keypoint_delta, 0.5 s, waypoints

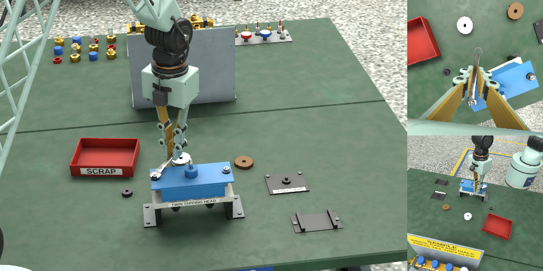R -109 984 1374, -3 100 2, 88 3 -47, 12. Base. Camera 1137, -2 57 82, 100 3 0

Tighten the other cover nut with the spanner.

R509500494516501492494499502 B500500500
